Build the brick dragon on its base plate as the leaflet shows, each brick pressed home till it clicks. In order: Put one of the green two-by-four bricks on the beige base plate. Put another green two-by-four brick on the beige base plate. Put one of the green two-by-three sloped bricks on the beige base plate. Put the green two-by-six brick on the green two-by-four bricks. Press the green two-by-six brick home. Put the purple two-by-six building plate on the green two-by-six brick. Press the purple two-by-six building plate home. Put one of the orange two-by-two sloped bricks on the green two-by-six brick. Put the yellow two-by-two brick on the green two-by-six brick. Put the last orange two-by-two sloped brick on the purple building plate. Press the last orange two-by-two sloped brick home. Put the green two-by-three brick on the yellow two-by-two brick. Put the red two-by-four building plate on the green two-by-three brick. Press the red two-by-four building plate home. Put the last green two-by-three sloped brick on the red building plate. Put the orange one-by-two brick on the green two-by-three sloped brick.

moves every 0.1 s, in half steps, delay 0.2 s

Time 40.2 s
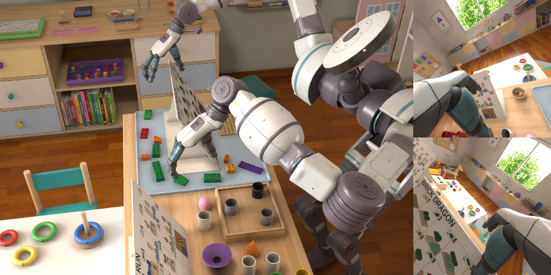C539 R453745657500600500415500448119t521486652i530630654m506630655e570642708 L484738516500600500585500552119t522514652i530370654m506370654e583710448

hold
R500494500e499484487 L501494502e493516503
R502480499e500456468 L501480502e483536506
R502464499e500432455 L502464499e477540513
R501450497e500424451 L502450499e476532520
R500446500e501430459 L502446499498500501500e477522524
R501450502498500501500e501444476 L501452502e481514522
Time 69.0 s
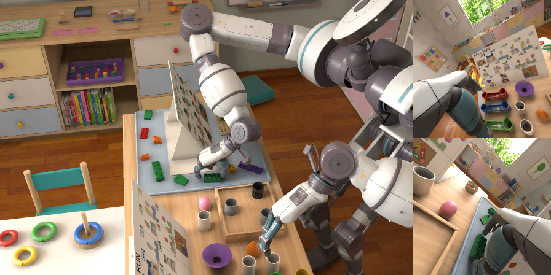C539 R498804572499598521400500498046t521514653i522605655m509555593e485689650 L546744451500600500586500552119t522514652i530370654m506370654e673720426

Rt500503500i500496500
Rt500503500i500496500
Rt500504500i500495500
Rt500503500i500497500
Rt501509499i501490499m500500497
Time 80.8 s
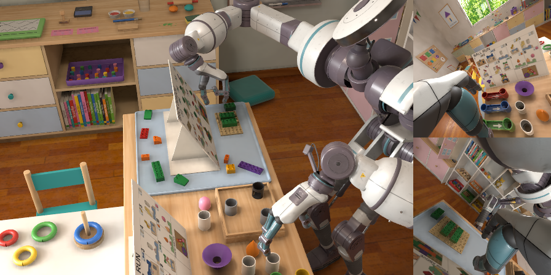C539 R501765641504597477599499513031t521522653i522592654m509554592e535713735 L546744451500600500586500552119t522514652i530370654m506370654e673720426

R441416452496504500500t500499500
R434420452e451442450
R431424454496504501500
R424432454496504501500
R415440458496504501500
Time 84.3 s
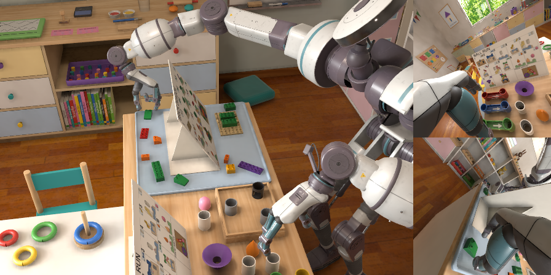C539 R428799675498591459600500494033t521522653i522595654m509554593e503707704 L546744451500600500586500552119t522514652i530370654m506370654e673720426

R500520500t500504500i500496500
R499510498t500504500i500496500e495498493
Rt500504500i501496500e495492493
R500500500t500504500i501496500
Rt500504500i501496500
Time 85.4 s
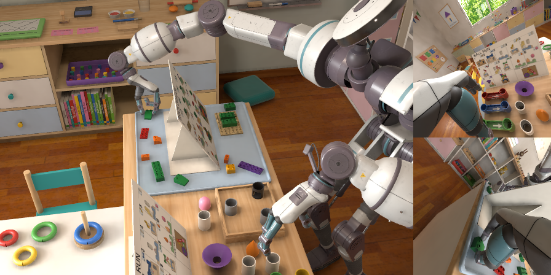C539 R428804676498591459600500494015t522534654i523583655m509554593e502708702 L546744451500600500586500552119t522514652i530370654m506370654e673720426

R506486504t502517495i503483495
R515470511m500500496
R536462527i502484496m500500496
R558466546500498500500m500500496
R575478561m500500496
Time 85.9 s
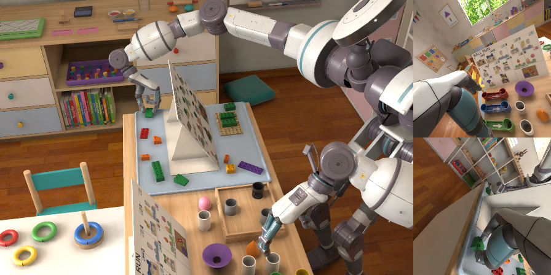C539 R430801677498591459600500494012t522536653i524582654m509553589e504706705 L546744451500600500586500552119t522514652i530370654m506370654e673720426

R583490566t502516496m500500496
R586498568
R587502565499498498500m500500496
R591504559501496497500
R596502549e599556563
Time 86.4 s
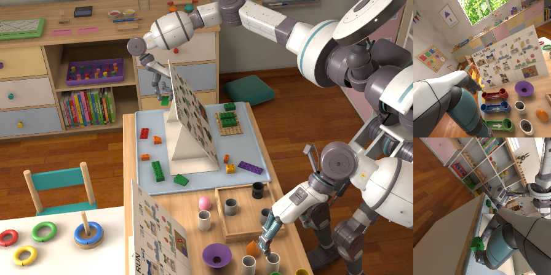C539 R449796692497591459600501495012t522536653i523582654m509554583e525709727 L546744451500600500586500552119t522514652i530370654m506370654e673720426

R602500536499496498500m500502498e603554555
R606496525499494498500e602552547
R606494508499492498500e599538539
R606492491499490498500e586502533
R603488473499490498500e577488528
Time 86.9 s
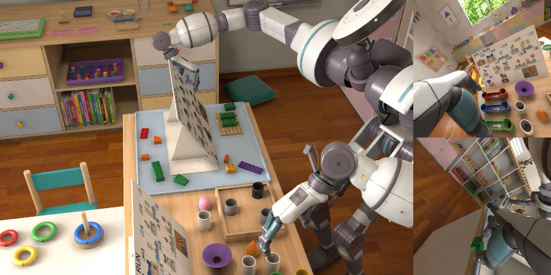C539 R475796703499591459600501499013t522536653i523582654m509555579e553724744 L546744451500600500586500552119t522514652i530370654m506370654e673720426

R598486460501490497500e569484523
R594484449499490498500e556482517
R588486440499488496500e544482513
R580486430499490496500
R569484418497492497500
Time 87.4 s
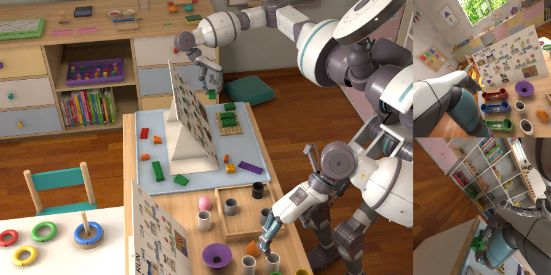C539 R502793696501592460600501507013t522536653i523582654m509556579e574723751 L546744451500600500585500552119t522514652i530370654m506370654e673719426

R554484406497492497500
R538486399499492498500
R519490394e442484488
R505494391
R497504392497498497500
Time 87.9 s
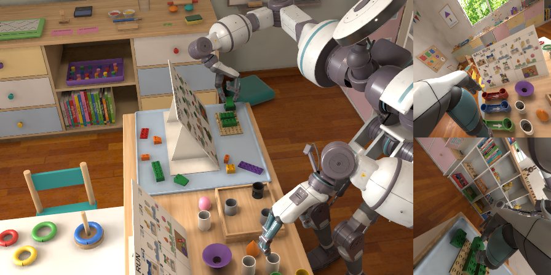C539 R519789674505592460599501514013t522536653i523582654m509556579e577724752 L546744451500600500585500552119t522514652i530370654m506370654e673720426

R495514399
R497528426
R498536456
R498530479
R500516494
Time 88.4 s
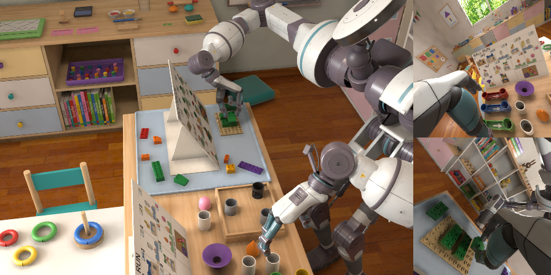C539 R519791649506592460599500516013t522536653i523582654m509556579e557719746 L546744451500600500585500552119t522514652i530370654m506370654e673720426

hold
hold
hold
R496504495500498500500
R495508491500496500500
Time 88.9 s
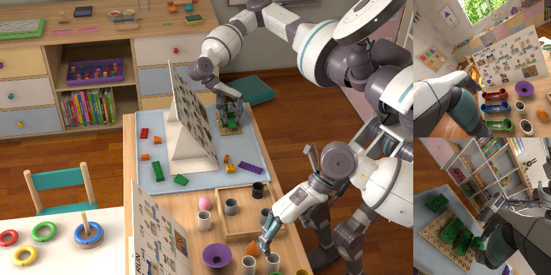C539 R519795646507591459599500516013t522536653i523582654m509556579e554719745 L546744451500600500586500552119t522514652i530370654m506370654e673720426

R495514493
R499520498
R501520502
R501516502
R500510500
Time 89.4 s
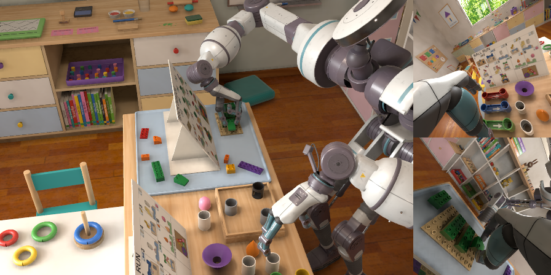C539 R518798645507591460598500518013t522536653i523582654m509556579e551718743 L546744451500600500586500552119t522514652i530370654m506370654e673720426

R500506500
hold
hold
hold
hold
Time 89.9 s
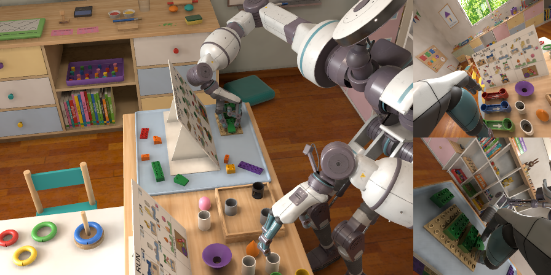C539 R519800645507591460598500518013t522536653i523582654m509556579e551718743 L546744451500600500586500552119t522514652i530370654m506370654e673720426

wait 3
R499500503502500499500
R499502503
hold
R500504500
R500506500
R500506500
R500506500
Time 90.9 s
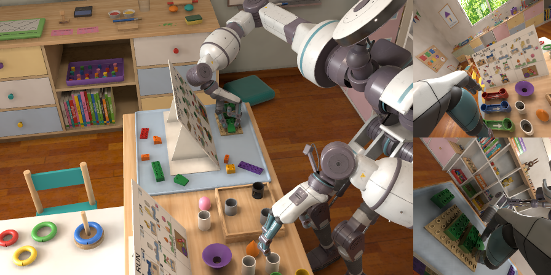C539 R518801646508591460598500518013t522536653i523582654m509556579e550718743 L546744451500600500586500552119t522514652i530370654m506370654e673720426

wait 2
R500510500t502520495i503480494
R500514500t504531489i506470488m500500501
R500518500t504534488i506467487
R500522500t505535487i506466486
R500526500m500500499
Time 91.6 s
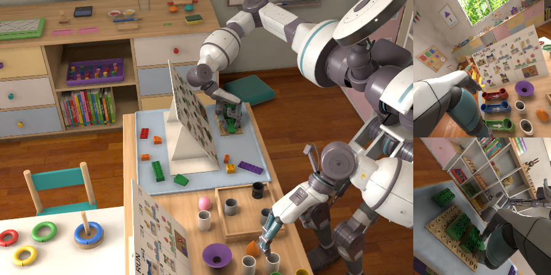C539 R518802646507591460598500518012t521536653i524581654m509556579e550718743 L546744451500600500586500552119t522514652i530370654m506370654e673720426

R500526500t504535486i506467487
R500528500
hold
R500528500500500500500
hold
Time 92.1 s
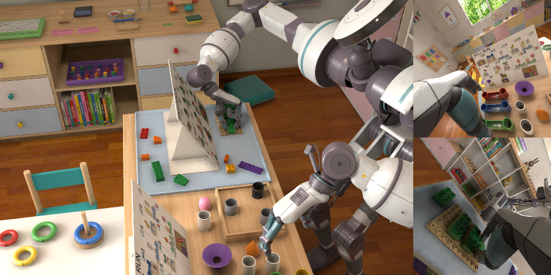C539 R519802646508591460598499517012t521536652i523581654m509556578e549718743 L546744451500600500586500552119t522514652i530370654m506370654e673720426

R500526500t503527491i504475491
R500516500t501509498i501491498
R500506500t500499500i500500501
R500504500500498500500i500501500
R501502497
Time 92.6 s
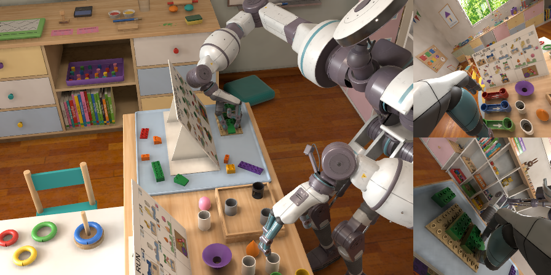C539 R518802646508591460599499517013t521535652i523581654m509556578e550718743 L546744451500600500586500552119t522514652i530370654m506370654e673720426

Rt501500500i500501500
R499496498t501498500i500502500
R501480497501500502500t500492500i499507500m500499504
R505462490503500501500t501491500i499509500m500499507
R509442469505498502500t500494500i499506500m500500507
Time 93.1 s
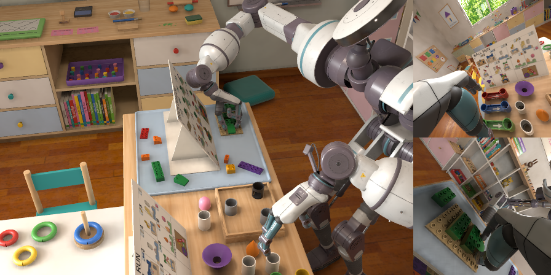C539 R518802646508591460598499518017t521533653i523584654m509556578e549718743 L546744451500600500586500552119t522514652i530370654m506370654e673720426

R516430447507496502500t500498501i499501501m500500508
R521428426509498501500i500499501m500500507
R524434412509498501500m500499506
R525440403509498501500i500499500m500500503
R526448400509498501500m500500502
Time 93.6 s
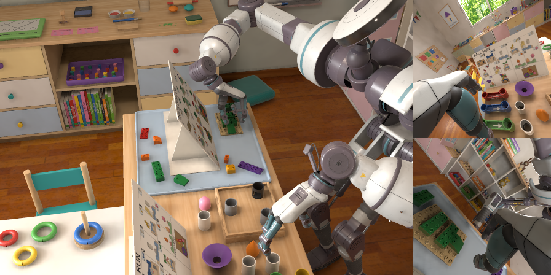C539 R522786633507594466598499519027t521525653i522591655m509554590e543716740 L546744451500600500585500552119t522514652i530370654m506370654e673720426

R519454394507496502500
R510458391507496502500e394448404
R495464388507498502500e397450390
R482472387508498499500e403452381 Le506494500
R467480386507498502500e412454377
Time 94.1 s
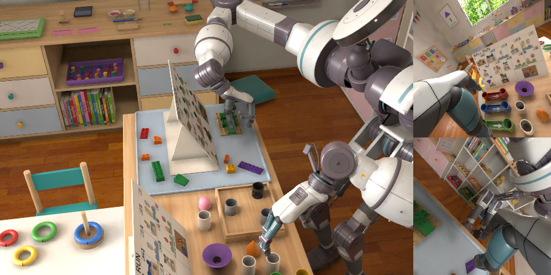C539 R527773607506597475598500522027t521525654i522591655m509554593e517704720 L546744451500600500585500552119t522514652i530370654m506370654e673720426

R458488390507498502500
R449494395507498502500
R441498398507498502500e447472379
R432502402506498504500e455486384
R428506408506498504500e462494386
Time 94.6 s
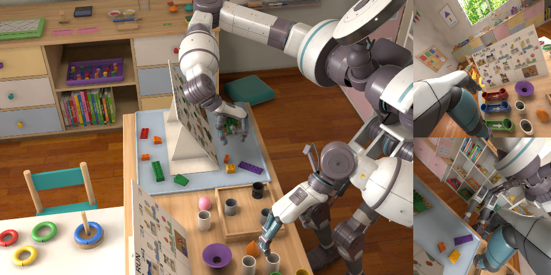C539 R516769579505599484597499524027t521525654i522590655m509554593e495692687 L546744451500600500585500552119t522514652i530370654m506370654e673719426

R422510414506498504500e470494394
R417516423508498503500e476500398
R405520438508498503500e482504408
R397528456506498504500e487508421
R394532485506498504500e491514448 Le498502501
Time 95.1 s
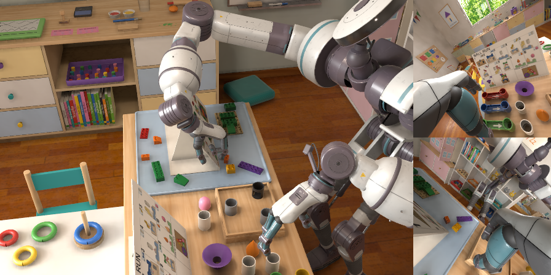C539 R496771557504600491597499526027t521525654i522590655m509554593e486690658 L546744451500600500585500552119t522514652i530370654m506370654e673719426

R396536514506498504500e494522472
R403540542504500505500
R410544561504500505500
R415544574e499518526
R418544577e500524528 Le502500499
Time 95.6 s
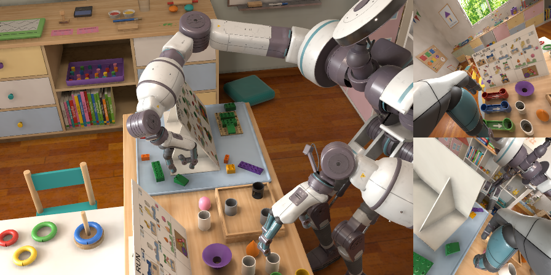C539 R470780558502600496596499527027t521525654i522590655m509554593e483694645 L546744451500600500586500552119t522514652i530370654m506370654e673719426

R424546576503498503500e501524525
R428544569e499524513
R446548555505500502500
R461540539
R478524521503498503500
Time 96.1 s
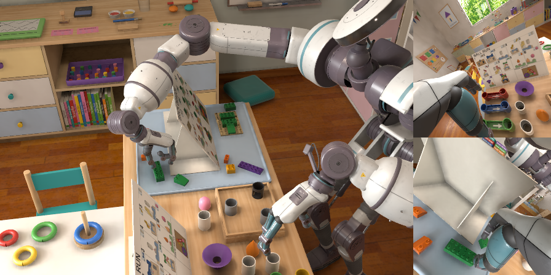C539 R450792577502600498596499528027t521525654i522590655m509554593e483700650 L546744451500600500585500552119t522514652i530370654m506370654e673719426

R493514509
hold
R500502500
hold
hold
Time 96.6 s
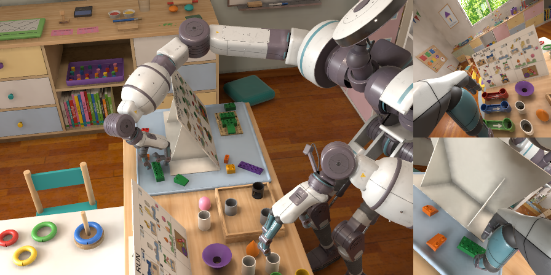C539 R447796580500600500596500529027t521525654i522590655m509554593e483703650 L546744451500600500586500552119t522514652i530370654m506370654e673720426

R500516506
R502530510
R502536510
R500528504
R500520500
R499512498
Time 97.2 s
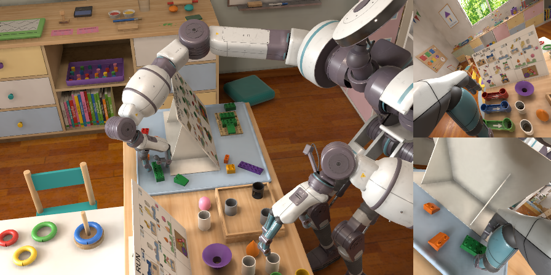C539 R447801582500600500596500529027t521525654i522590655m509554593e483705650 L546744451500600500586500552119t522514652i530370654m506370654e673720426

hold
hold
hold
Rt500505500i500495500
Rt500506500i501493500
Rt500506500i501493500
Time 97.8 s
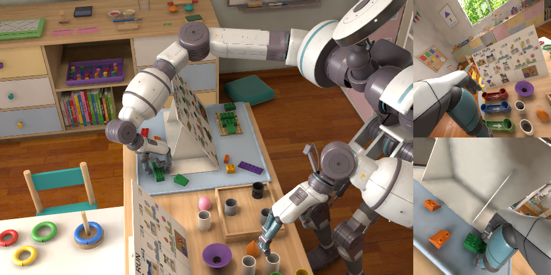C539 R447804582500600500596500529027t521525654i522590655m509554593e483706649 L546744451500600500586500552119t522514652i530370654m506370654e673720426

Rt500505500i501493500
Rt500505500i501494500
Rt500505500i500497500
Rt501506498i501493498m500500499
Rt501512496i502487496m500500496
Rt502517495i503481494
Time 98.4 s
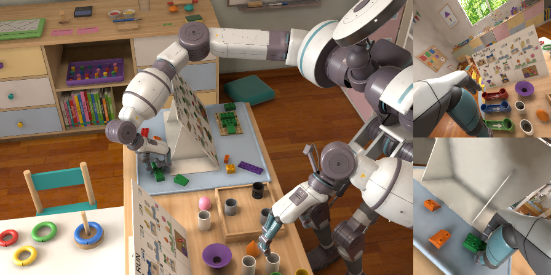C539 R447804582500600500596500529015t521533654i523582656m509554593e483706649 L546744451500600500586500552119t522514652i530370654m506370654e673720426

Ri503483495m500500496
Rt502518496m500500496
Ri502483495m500500496
Rm500500496
hold
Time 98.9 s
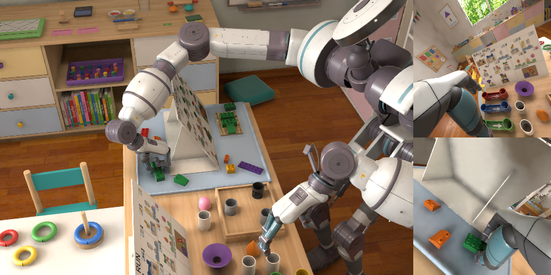C539 R447804582500600500596500529013t521534653i524580655m509554588e483706649 L546744451500600500586500552119t522514652i530370654m506370654e673720426

Rm500500496
R503490497500502500500e500504504
R508474493m500500496
R521456481
R538442464m500501498
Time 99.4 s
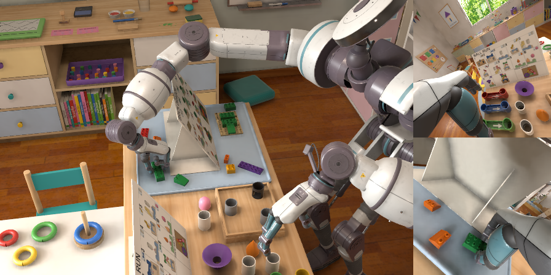C539 R447804582500600500596500528013t521534653i523580655m509555582e483706650 L546744451500600500586500552119t522514652i530370654m506370654e673720426

R555440447
R565442436e502470489
R571446430e500474478
R573452429e499476475
R578456436499502498500e500480478
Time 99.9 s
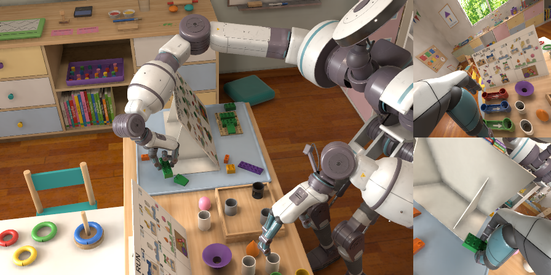C539 R458790571500600500596500528014t521534653i523580655m509555579e483698649 L546744451500600500586500552119t522514652i530370654m506370654e673720426

R588458445e502482489
R592456467499504498500
R601464500
R598472533499506498500e510482558
R590482560499506496500e513492585
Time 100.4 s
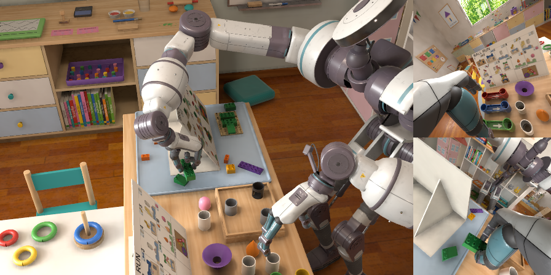C539 R479778556500600500596500527014t521534653i523580655m509555579e484692645 L546744451500600500585500552119t522514652i530370654m506370654e673720426

R578492581499506496500e518496598
R568496592499506496500e524502607
R562502598500506496500e528508607
R554504601500506496500e534514611
R551506605501506497500e541518611
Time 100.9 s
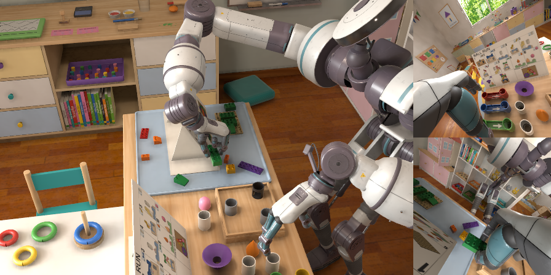C539 R502773571500600500598500522014t521534653i523580655m509555579e488688666 L546744451500600500586500552119t522514652i530370654m506370654e673719426

R547510606501504497500e546526615
R544512608501504497500e553530610
R540512609501504497500e562530611
R534514611501504497500e571540612
R526516612
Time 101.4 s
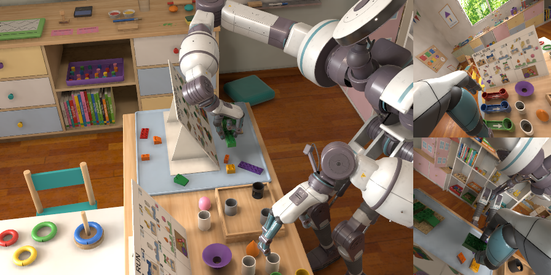C539 R516775598501600499598499518014t521534653i523580655m509555579e499693695 L546744451500600500586500552119t522514652i530370654m506370654e673719426

R518522613
R510526614
R496530613
R487536612
R482540608
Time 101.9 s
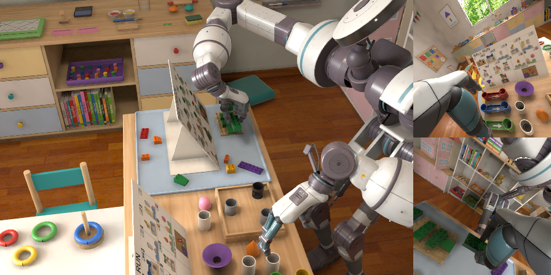C539 R522779627502600498599499516014t521534653i523580655m509555579e521705723 L546744451500600500586500552119t522514652i530370654m506370654e673719426

R479544602504498500500
R480546587e562528538
R486546563e541516523
R491536538e522506513
R496522517
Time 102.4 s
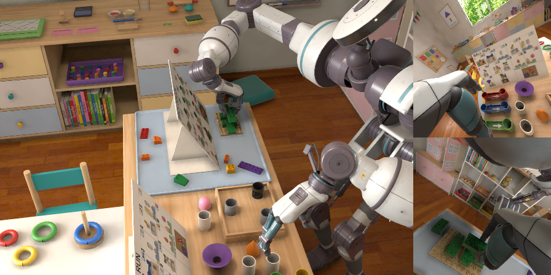C539 R518789653502600499599498517014t521534653i523580655m509555579e543717739 L546744451500600500586500552119t522514652i530370654m506370654e673719426

hold
R498502501
hold
hold
hold
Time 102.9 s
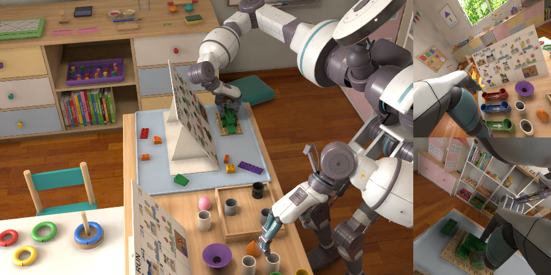C539 R517795658502600500599498517014t521534653i523580655m509555579e545718740 L546744451500600500586500552119t522514652i530370654m506370654e673719426

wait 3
R499502498498504501500
hold
R500508500498502501500
R500512500
R500512500
R500508500
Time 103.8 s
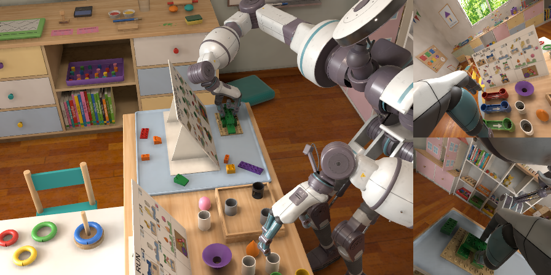C539 R517795658501600499599499515014t521534653i523580655m509555579e546719741 L546744451500600500586500552119t522514652i530370654m506370654e673719426

R500506500
R500506500
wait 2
R500510500t503527491i504474491
R500516500t504536487i506466486
R500520500i506465486
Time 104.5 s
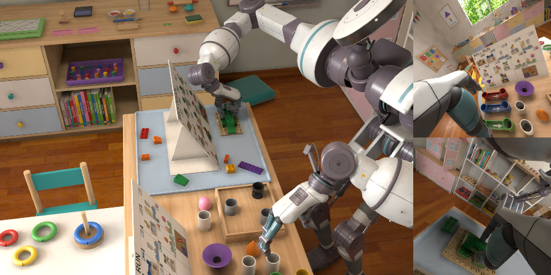C539 R517797658501600499599499515014t521534653i523580655m509555579e545718741 L546744451500600500586500552119t522514652i530370654m506370654e673719426

R500524500i506464485
R501528502500500500500
R500530504
hold
hold
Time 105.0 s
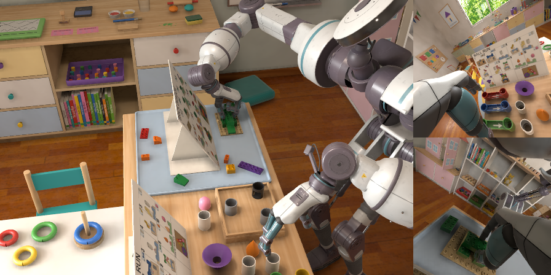C539 R517798657501600499599499515012t523535653i526579655m509555579e545718740 L546744451500600500586500552119t522514652i530370654m506370654e673719426

hold
R500518500t501519495i501481494
R500508500t500499500i500499500
R500506500i501500500
R500504500i501501500
R500502500t501500500
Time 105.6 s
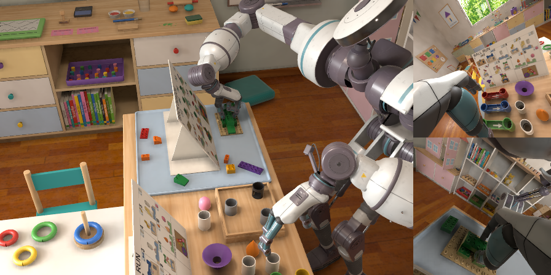C539 R517798658501600499599499515014t522534653i524580655m509555579e545719741 L546744451500600500586500552119t522514652i530370654m506370654e673719426

R500498500i500501500
R500486500t500496500i500505500m500500501
R500474500t499495500i498507500m500499506
R500468500m500500507
R501472502t499499500i498502500m500500507
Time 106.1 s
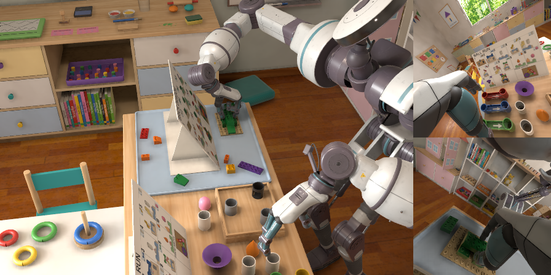C539 R517797658501600499599499515018t523531653i525583655m509555579e546719741 L546744451500600500586500552119t522514652i530370654m506370654e673719426

R501484502m499500507
Rm499499506
Rm500500503
Rm500500503
Rt500502500i500498500
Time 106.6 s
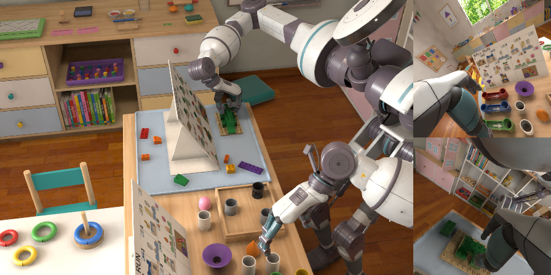C539 R517791658501600499599499515023t522528653i523588655m508554590e547720741 L546744451500600500586500552119t522514652i530370654m506370654e673719426

R499500498t500505500i500495500
Rt500508500i501492500
Rt500510500i501490500
Rt500502499i500497499
Rt501513496i502486496m500500497
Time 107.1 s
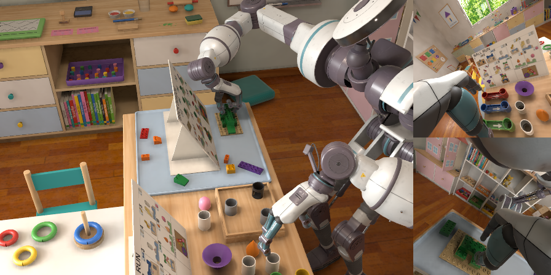C539 R517791658501600499599499515014t522534653i523582655m508554593e547719741 L546744451500600500586500552119t522514652i530370654m506370654e673719426

Rt499500500i500498500m500501500
R498500501503500501500t499500501m500500501
Rt499497502i499503502
Rt500502501
R500502500t501511497i501489497m500500498
